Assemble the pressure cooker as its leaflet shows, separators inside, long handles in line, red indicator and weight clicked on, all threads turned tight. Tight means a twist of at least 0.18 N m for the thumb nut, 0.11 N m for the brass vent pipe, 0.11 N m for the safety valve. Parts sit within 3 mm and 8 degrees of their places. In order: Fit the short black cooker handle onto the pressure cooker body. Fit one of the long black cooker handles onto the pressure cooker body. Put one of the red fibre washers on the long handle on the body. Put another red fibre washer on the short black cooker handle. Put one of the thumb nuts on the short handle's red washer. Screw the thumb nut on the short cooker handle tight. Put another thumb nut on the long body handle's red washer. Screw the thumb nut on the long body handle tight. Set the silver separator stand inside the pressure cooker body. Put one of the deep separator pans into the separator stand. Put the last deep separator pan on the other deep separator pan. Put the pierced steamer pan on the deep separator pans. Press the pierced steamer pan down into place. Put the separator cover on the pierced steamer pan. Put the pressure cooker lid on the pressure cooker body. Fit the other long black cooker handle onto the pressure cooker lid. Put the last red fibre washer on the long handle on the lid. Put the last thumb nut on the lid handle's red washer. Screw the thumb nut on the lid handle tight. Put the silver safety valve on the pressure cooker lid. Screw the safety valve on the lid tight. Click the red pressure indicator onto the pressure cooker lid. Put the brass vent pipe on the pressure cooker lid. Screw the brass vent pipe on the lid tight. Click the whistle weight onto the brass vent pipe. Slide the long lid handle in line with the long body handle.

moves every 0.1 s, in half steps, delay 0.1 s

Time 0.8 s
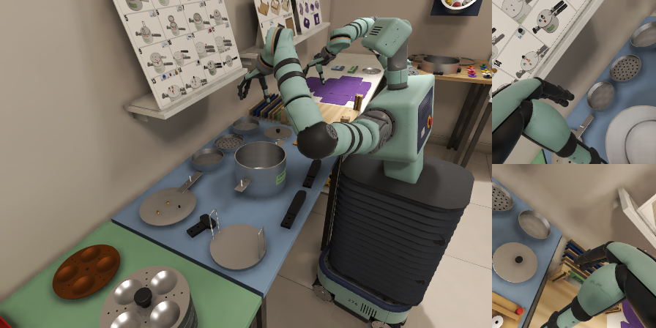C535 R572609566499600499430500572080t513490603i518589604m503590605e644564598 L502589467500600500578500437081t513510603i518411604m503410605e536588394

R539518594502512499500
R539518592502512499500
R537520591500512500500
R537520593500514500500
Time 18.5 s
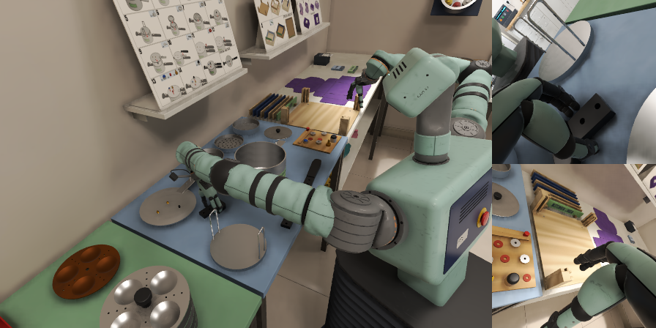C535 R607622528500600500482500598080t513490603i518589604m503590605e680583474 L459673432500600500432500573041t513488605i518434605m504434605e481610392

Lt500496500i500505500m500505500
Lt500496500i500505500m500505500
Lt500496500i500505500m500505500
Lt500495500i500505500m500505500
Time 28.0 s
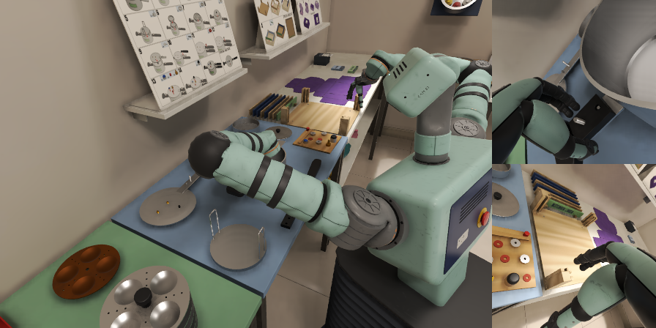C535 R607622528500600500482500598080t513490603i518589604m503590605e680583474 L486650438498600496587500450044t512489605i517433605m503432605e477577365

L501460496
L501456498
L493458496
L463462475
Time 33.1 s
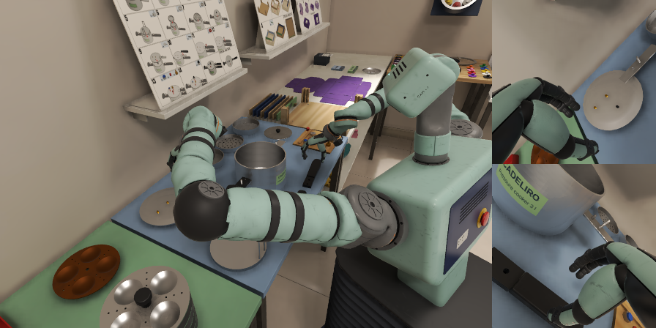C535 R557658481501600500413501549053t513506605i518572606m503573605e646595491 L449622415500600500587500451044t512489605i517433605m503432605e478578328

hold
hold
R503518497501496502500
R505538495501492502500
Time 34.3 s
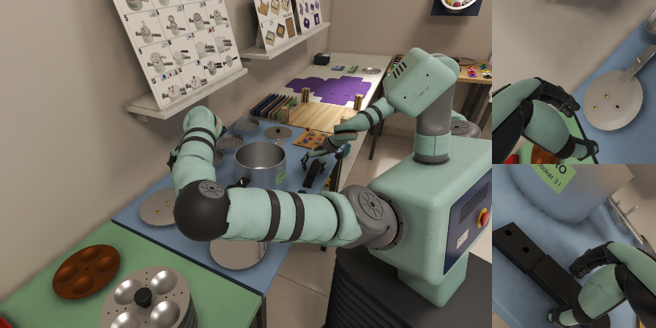C535 R558672480500600500410500544053t513506605i518572606m503573605e646603492 L449622415500600500587500451044t512489605i517433605m503432605e478578328

hold
Rt500503500i500498500m500497500
Rt500505500i500496500m500495500
Rm500495500
Rt500505500i500496500m500495500
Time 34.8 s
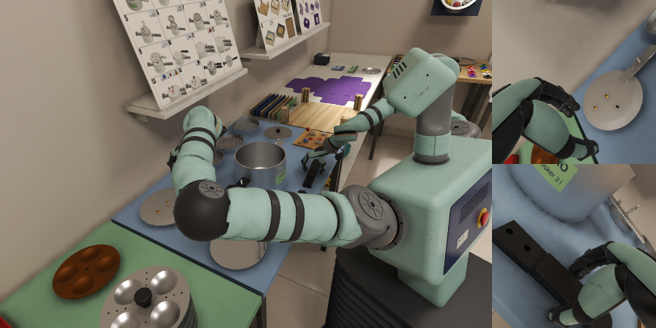C535 R558672480500600500410500544048t513509605i518570606m503569605e646603492 L449622415500600500587500451044t512489605i517433605m503432605e478578328

Rt500504500i500496500m500495500
Rt500504500i500495500m500495500
Rt500504500i500495500m500495500
Rt500504500i500494500m500495500
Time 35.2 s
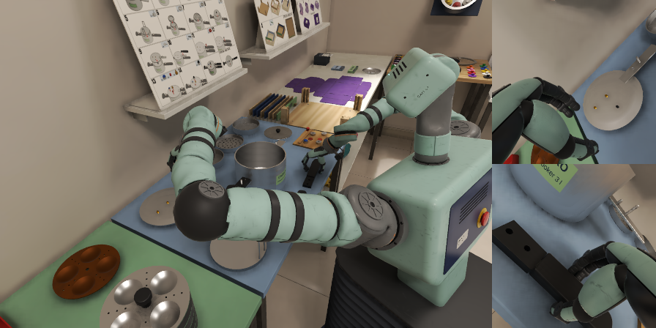C535 R558672480500600500410500544038t513514605i518565606m504564605e646603492 L449622415500600500587500451044t512489605i517433605m503432605e478578328

Rt500504500i500494500m500495500
Rt500504500i500494500m500498500
Rt500499500i500494500m500501500
Rt500504499i500497499m500499499
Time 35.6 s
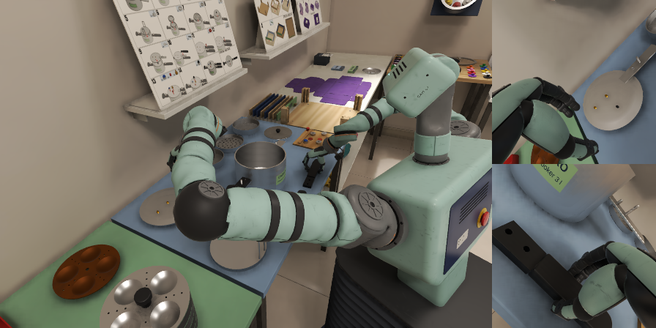C535 R558672480500600500410500544032t513515605i518560606m504561606e646603492 L449622415500600500587500451044t512489605i517433605m503432605e478578328

Rt500509498i500495498m500497499
Rt501514498i500494498m500495499
R502496499t501512498m500496499
R502488499i500493499
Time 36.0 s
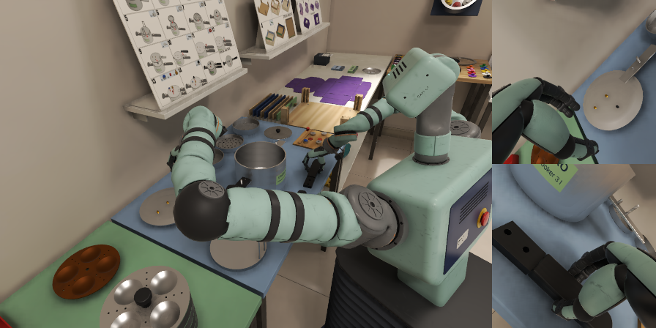C535 R558672480500600500410500544031t513516604i518559605m503560605e646603492 L449622415500600500587500451044t512489605i517433605m503432605e478578328

R502480499m500496499
R502470499
R500462500
R501458498
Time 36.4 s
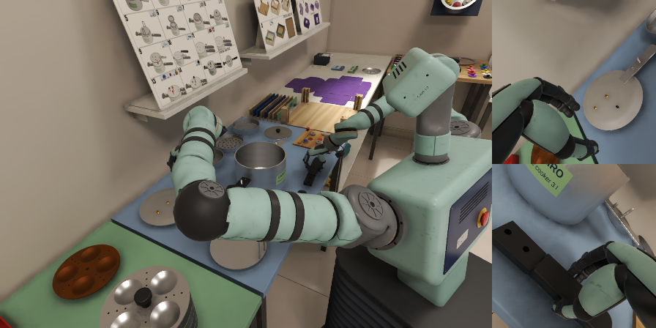C535 R558667480500600500410500544030t513517604i518559606m503560605e647600491 L449622415500600500587500451044t512489605i517433605m503432605e478578328

R502460499
R502476499
Re498490499
hold
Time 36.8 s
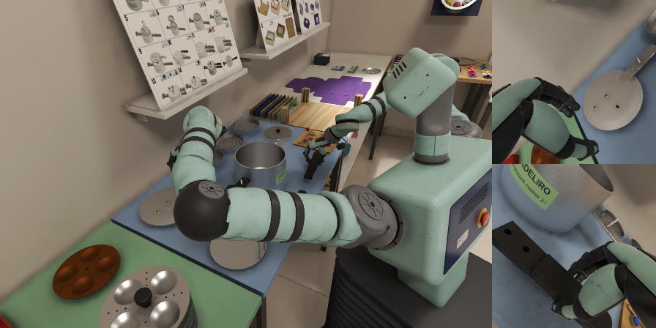C535 R558662480500600500410500544030t513517604i518559606m503560605e648597491 L449622415500600500587500451044t512489605i517433605m503432605e478578328

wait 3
R502496499
hold
hold
R500482500
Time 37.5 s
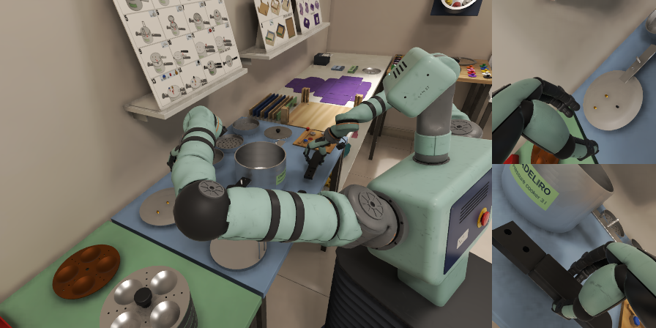C535 R558662480500600500410500544030t513517604i518559606m503560605e648596491 L449622415500600500587500451044t512489605i517433605m503432605e478578328

R496464505
R488440513500502500500
R479422525500504500500
R469418537500504500500
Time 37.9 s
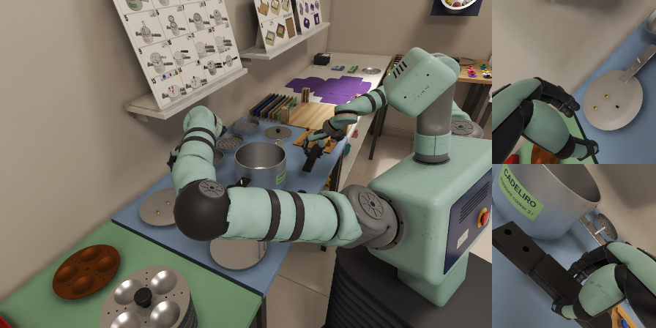C535 R555650483500600500411500545030t513517604i518559606m503560605e647590490 L449622415500600500587500451044t512489605i517433605m503432605e478578328

R462422548500504500500
R453432558501504502500
R448446567501504502500
R445460572500504500500
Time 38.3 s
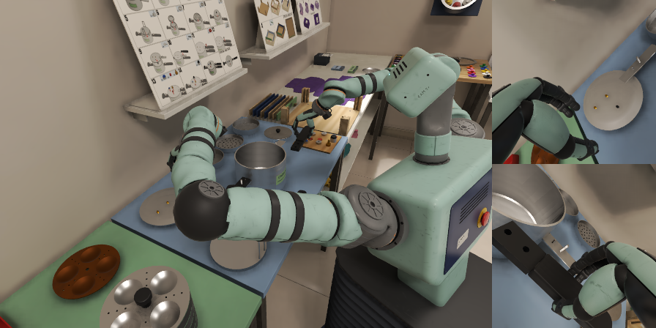C535 R545636496500600500412500547030t513517604i518559606m503560605e640586489 L449622415500600500587500451044t512489605i517433605m503432605e478578328

R443474571502504501500
R444498568502504501500
R452516560501504502500
R470524540
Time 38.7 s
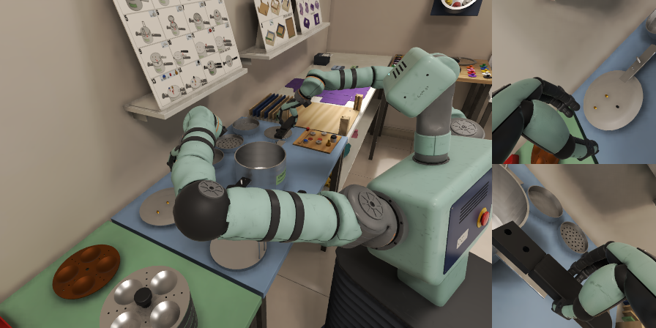C535 R532635511501600499413501550030t513517604i518559606m503560605e626589489 L449622415500600500587500451044t512489605i517433605m503432605e478578328

R488522520
R498512508
R502502501502502501500
hold
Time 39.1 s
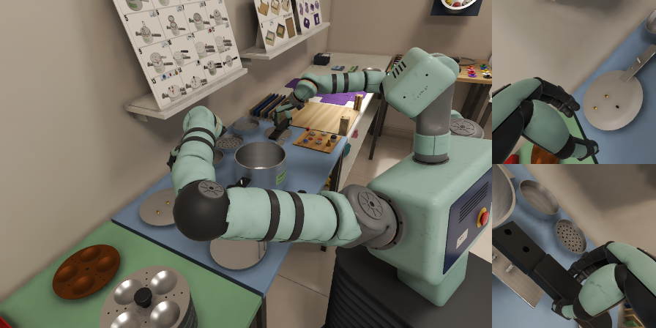C535 R530638514500600500414500551030t513517604i518559606m503560605e623591489 L449622415500600500587500451044t512489605i517433605m503432605e478578328

hold
R504508499
R506520500
R506524500
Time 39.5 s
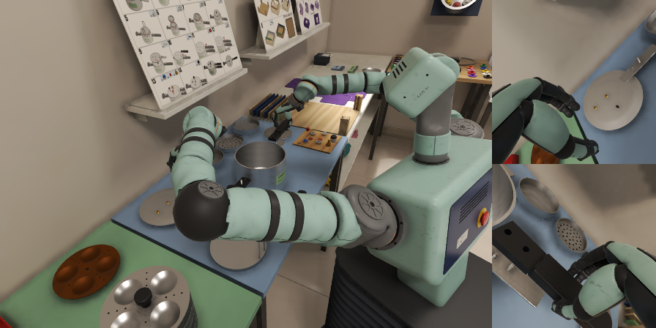C535 R530641514500600500414500551030t513517604i518559606m503560605e624592489 L449622415500600500587500451044t512489605i517433605m503432605e478578328

R504522499
R502514499
R502506501
R502500499
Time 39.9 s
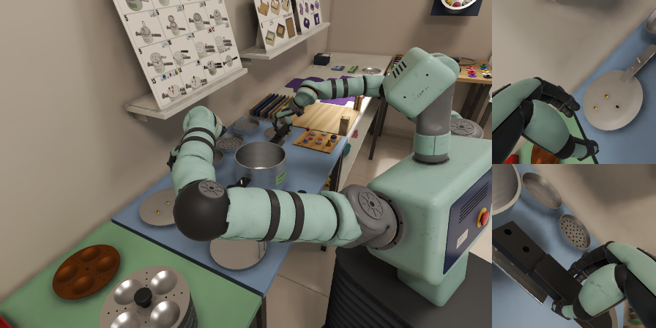C535 R530645514500600500414500551030t513517604i518559606m503560605e624594489 L449622415500600500587500451044t512489605i517433605m503432605e478578328

R503498497
R503498497
R505498497
R505498497
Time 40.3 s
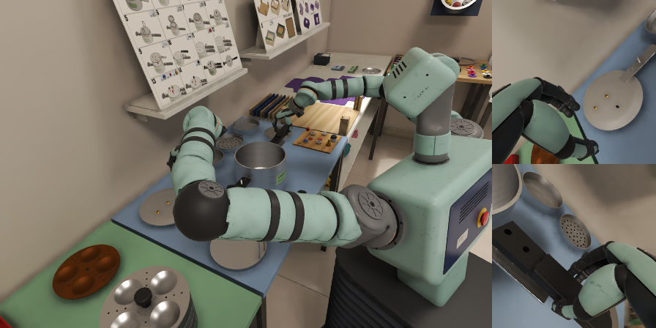C535 R530645514500600500414500551030t513517604i518559606m503560605e624594489 L449622415500600500587500451044t512489605i517433605m503432605e478578328

R506498500
hold
R504498501
R502498501
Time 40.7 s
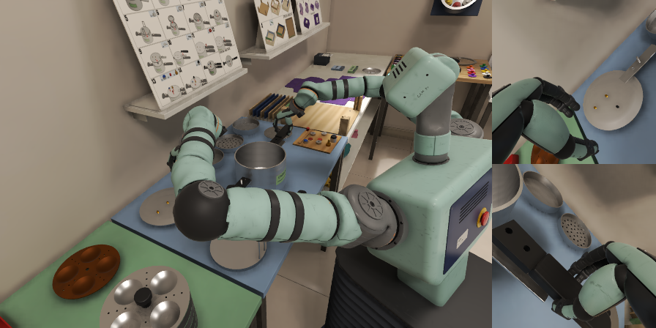C535 R531646514500600500414500551030t513517604i518559606m503560605e624594490 L449622415500600500587500451044t512489605i517433605m503432605e478578328

R500498500
R501498498
R503500497
hold
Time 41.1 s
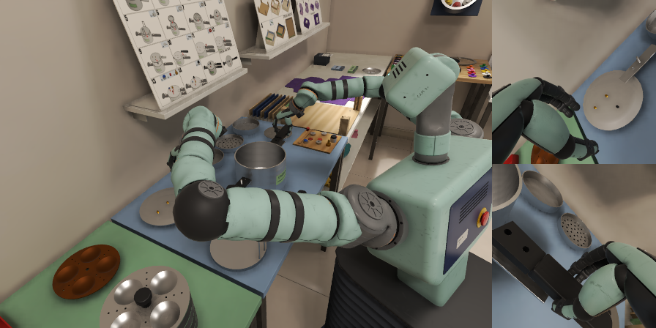C535 R531646514500600500414500551030t513517604i518559606m503560605e624595490 L449622415500600500587500451044t512489605i517433605m503432605e478578328

hold
hold
R502502499
R502508499
R502512499
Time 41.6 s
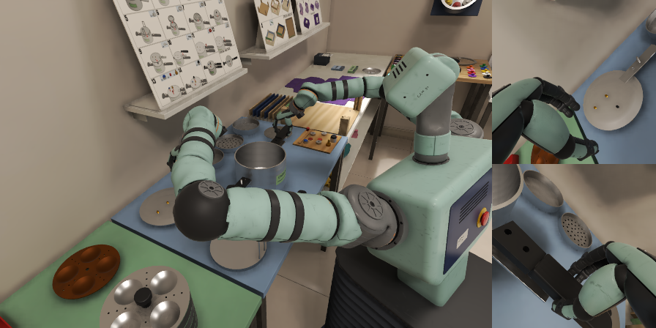C535 R531647514500600500414500551030t513517604i518559606m503560605e624595490 L449622415500600500587500451044t512489605i517433605m503432605e478578328

R502512499
R502512499t502511498i499492498m500495499
R502510499
R502508499
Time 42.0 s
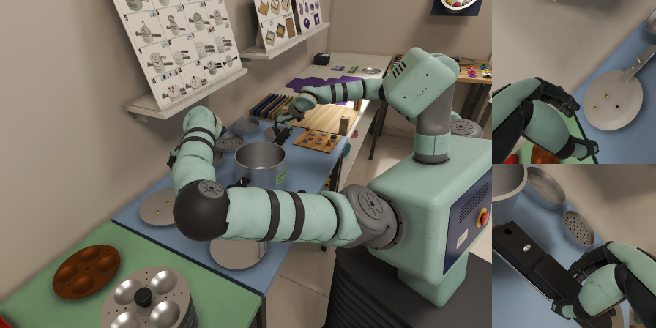C535 R530651514500600500414500551030t514516604i518559606m503560605e624597490 L449622415500600500587500451044t512489605i517433605m503432605e478578328

R502504499t501509499i499494499m500497499
R502500499t500503500i500498500m500499500
Rt500499500i500501500m500501500
Rt500499500i501502500m500502500
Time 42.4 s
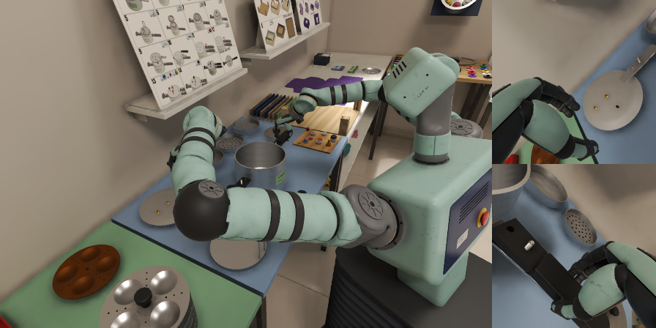C535 R530652514500600500414500551031t514515605i517559606m503560605e624598490 L449622415500600500587500451044t512489605i517433605m503432605e478578328

Rt500498500i500502500m500502500
Rt500498500i500503500m500503500
Rt500495500i500507500m500506500
Rt500494500i500508500m500508500
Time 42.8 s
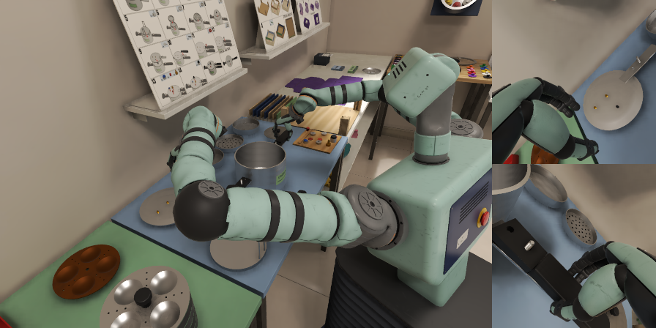C535 R530652514500600500414500551038t513513605i518563606m503564606e624598490 L449622415500600500587500451044t512489605i517433605m503432605e478578328

Rt500496500
Rt499498500
hold
hold
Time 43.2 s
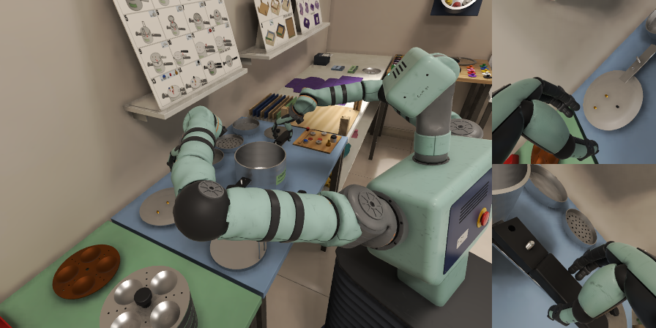C535 R530652514500600500414500551048t513509605i518569606m503570605e624598490 L449622415500600500587500451044t512489605i517433605m503432605e478578328

hold
R502490499
R502480499
R504468499
R504462499
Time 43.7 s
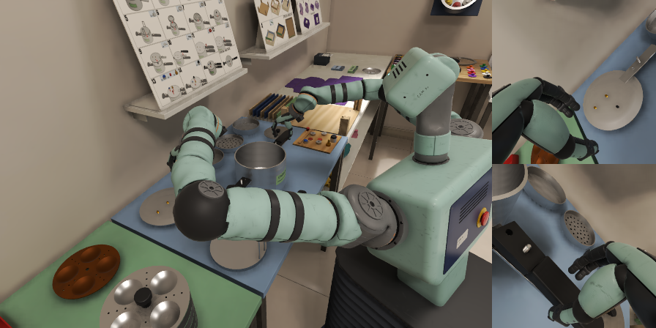C535 R531648514500600500414500551048t513509605i518569606m503570605e624596490 L449622415500600500587500451044t512489605i517433605m503432605e478578328

R502458499
R502458499
R502474499
hold
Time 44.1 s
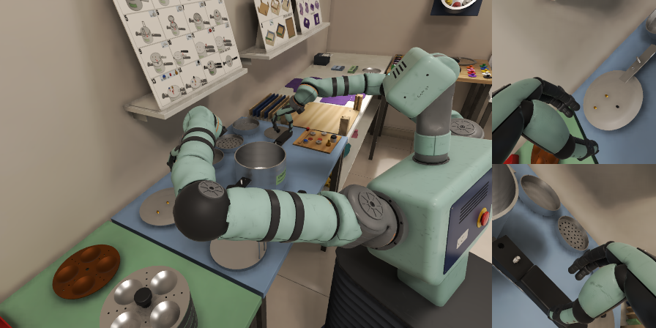C535 R530641514500600500414500551048t513509605i518569606m503570605e624592489 L449622415500600500587500451044t512489605i517433605m503432605e478578328

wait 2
Rt500498500i499503500m500496498
Rt500492500i498510500m500484491
Rt500486500i496515500m501472477
Rt500483498i496516498m502471466
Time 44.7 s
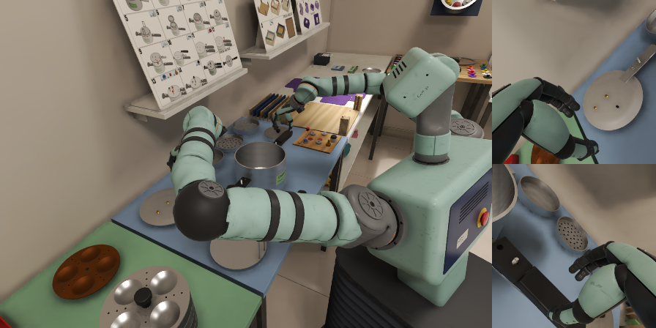C535 R530641514500600500414500551050t512505605i516575606m503560601e624592489 L449622415500600500587500451044t512489605i517433605m503432605e478578328

Ri497511498m502482467
R502496499
Rm500499491
Rm500500496
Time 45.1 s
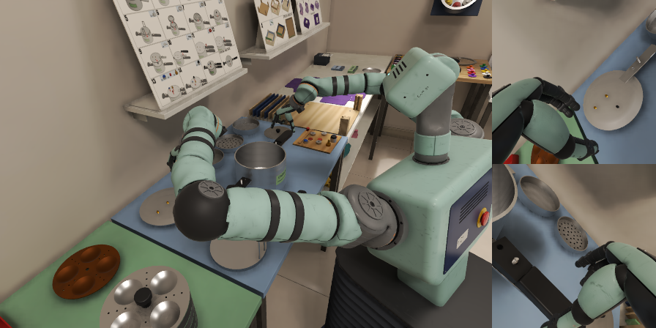C535 R530641514500600500414500551059t512490603i513588604m505537565e624592489 L449622415500600500587500451044t512489605i517433605m503432605e478578328

hold
hold
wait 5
R506496500t500501501i500497501
R515498504500502500500t501509500i500490499
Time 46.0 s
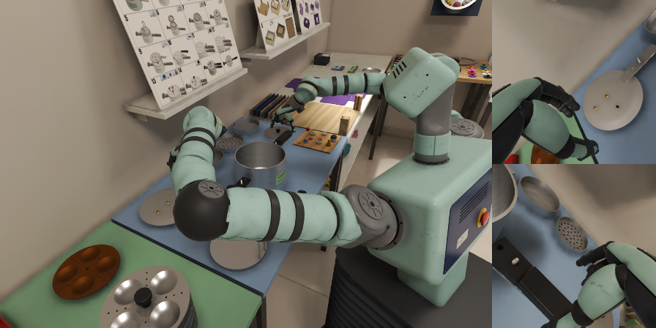C535 R531641514500600500414500551060t512490603i513589604m505537562e624592489 L449622415500600500587500451044t512489605i517433605m503432605e478578328

R530498512500506500500t501514495i500484491
R553498525500510500500t500516490i500486489
R574500533500512500500t500513487i500489488
R585504538500512500500t500511491i501490494
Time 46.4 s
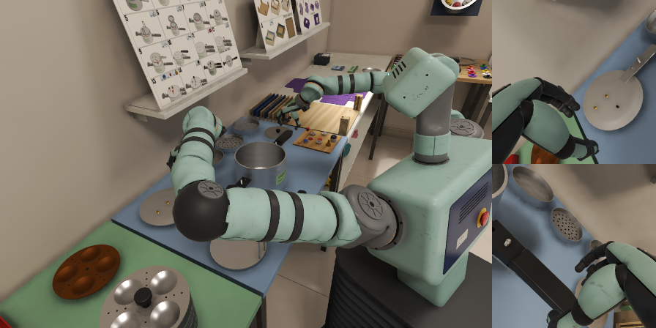C535 R543641520500600500418500557032t513508594i513569593m505537562e633591490 L449622415500600500587500451044t512489605i517433605m503432605e478578328

R588506541500514500500t500508496i500498499
R588508541498514499500t500504499i501495498m500500499
R586508540498514499500t500502499i500497499m500499500
R586512540500514500500t500503499i500495498
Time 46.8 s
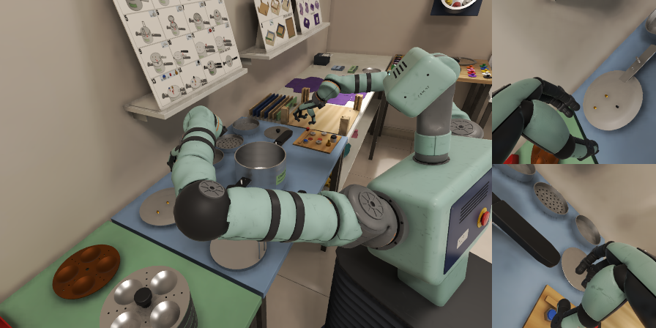C535 R563644530499600500425500566023t513514591i514563591m505536562e649592490 L449622415500600500587500451044t512489605i517433605m503432605e478578328

R586514540501514498500t500511497i501489497m500500498
R586518540501514498500t500500499i500499500m500501500
R583520537500514500500t500501499i500498500
R583526537500514500500t500497501i499504502m500500502
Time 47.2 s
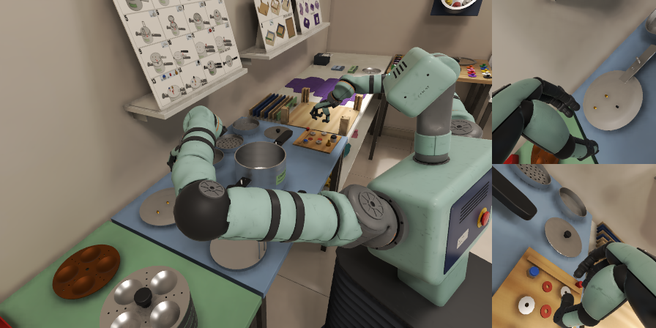C535 R579648538500600500431500573018t513518590i514559590m505537562e661594487 L449622415500600500587500451044t512489605i517433605m503432605e478578328

R581530537500514500500
R573534535500514500500
R562538530500512500500i500501500
R541532517501508498500
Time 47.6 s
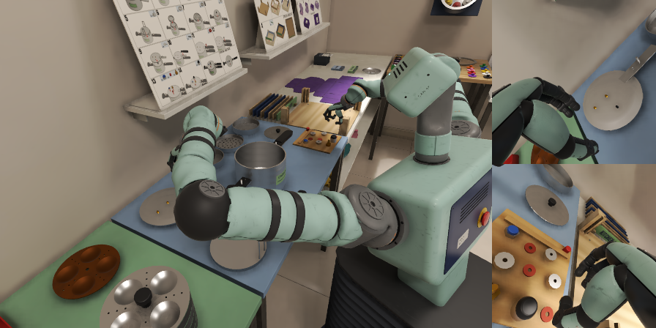C535 R595656546499600500439500579019t513517591i514561592m505537563e669596485 L449622415500600500587500451044t512489605i517433605m503432605e478578328

R523520508501506498500
R510508503 L501498498
hold
hold
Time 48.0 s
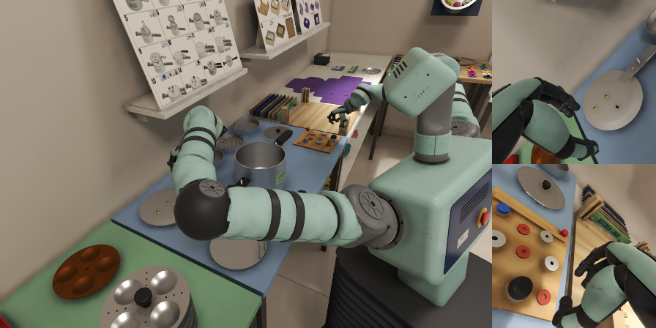C535 R598660547500600500441500581019t513517591i514561591m505537563e669597485 L449622415500600500587500451044t512489605i517433605m503432605e478578328

hold
hold
hold
R499496498
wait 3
R502520499
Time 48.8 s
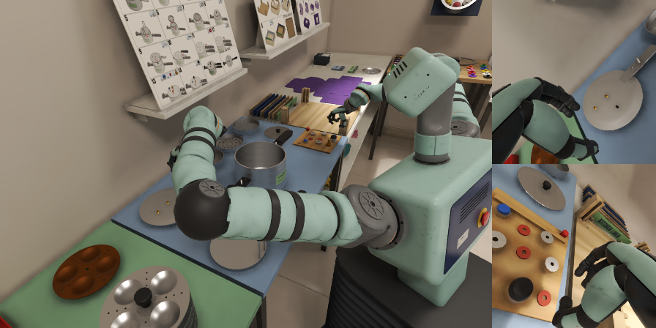C535 R598659547500600500441500581019t513517591i514561591m505537563e669597485 L449622415500600500587500451044t512489605i517433605m503432605e478578328

R505544497
R504552499e490520508
R502550499e485516508
R501534498
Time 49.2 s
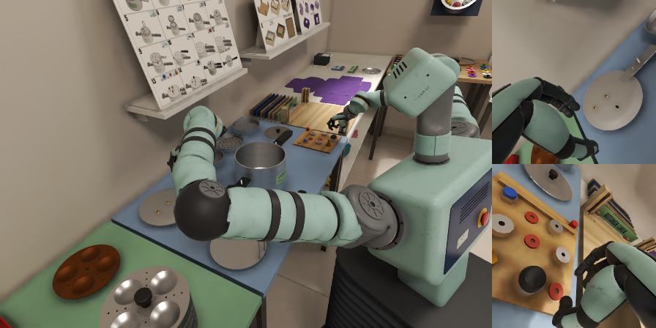C535 R598671547500600500441500581019t513517591i514561591m505537563e668601486 L449622415500600500587500451044t512489605i517433605m503432605e478579328

R503518497
R501512496
R501510498
hold
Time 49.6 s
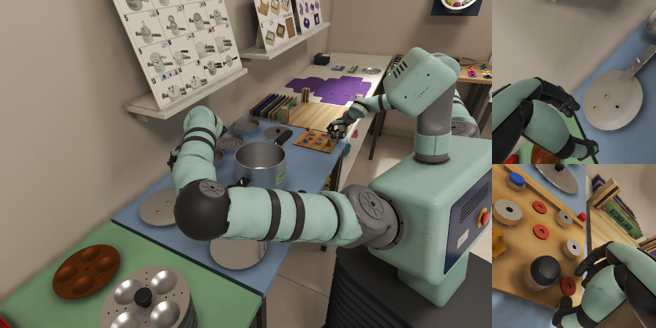C535 R598674547500600500441500581019t513517591i514561591m505537563e667603487 L449622415500600500587500451044t512489605i517433605m503432605e478578328

hold
R501500498t501503500i500498501
Rt501505500i500496501
hold
Ri501495501
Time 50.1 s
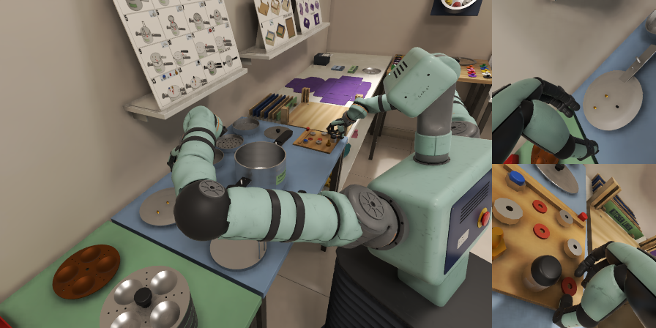C535 R598674547500600500441500581014t514521591i514559591m505537563e667603487 L449622415500600500587500451044t512489605i517433605m503432605e478578328

Rt500502500i500495501
hold
Rt500502500i500495500
Rt501503500i501495500
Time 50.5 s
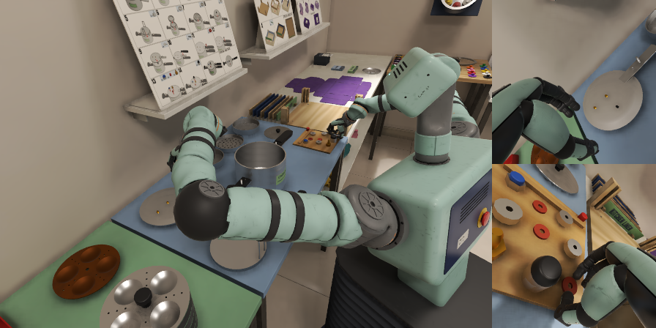C535 R598675547500600500441500581009t514523591i515553591m505537563e667603487 L449622415500600500587500451044t512489605i517433605m503432605e478578328

hold
Rt500500499i500499500m500500499
Rt500502498i500497498m500500497
hold
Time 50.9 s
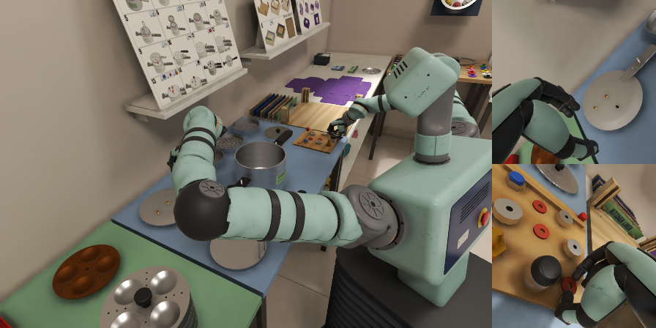C535 R598675547500600500441500581009t514523590i515552591m505537562e667603487 L449622415500600500587500451044t512489605i517433605m503432605e478578328

Rt500504499i500497499m500500497
Rm500500497
hold
R502498499i501496499m500500497
R502494499
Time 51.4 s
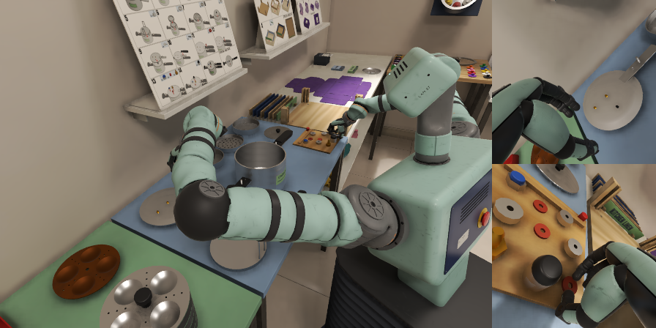C535 R598675547500600500441500581008t514524590i515553591m505537558e667603487 L449622415500600500587500451044t512489605i517433605m503432605e478578328

R501490498
R501486498m500500498
R501480498
R501476498
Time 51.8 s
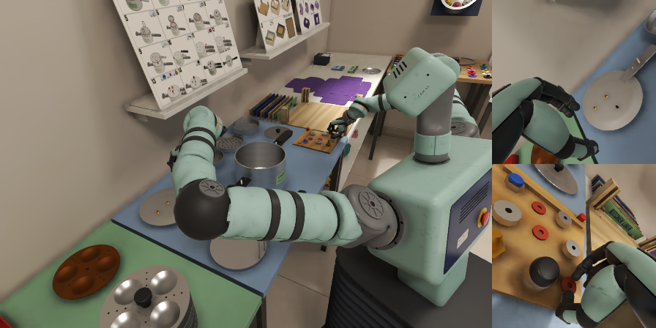C535 R598673547500600500441500581008t514524591i515552591m505537555e667602486 L449622415500600500587500451044t512489605i517433605m503432605e478578328

R501472498
R503470497499500502500
R503470497
R501472498
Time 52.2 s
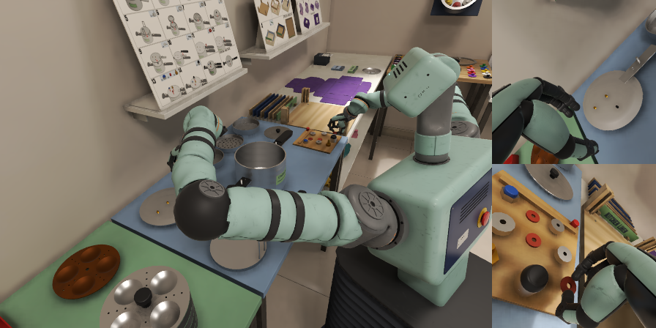C535 R598667547500600500441500581008t514524591i515552591m505537555e669599486 L449622415500600500587500451044t512489605i517433605m503432605e478578328

R501482498
R501492498
hold
hold
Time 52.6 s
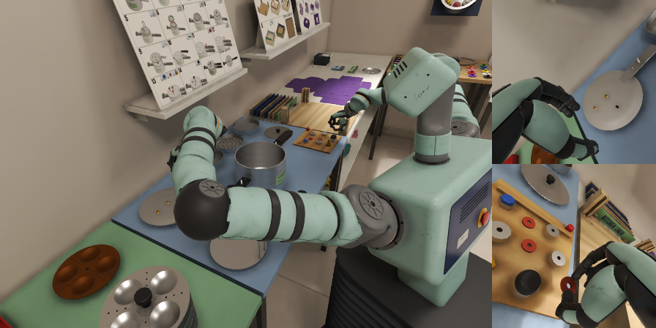C535 R598665547500600500441500581008t514524591i515552591m505537555e669599485 L449622415500600500587500451044t512489605i517433605m503432605e478578328

R495488495
R486480490
R472470480
R458464472
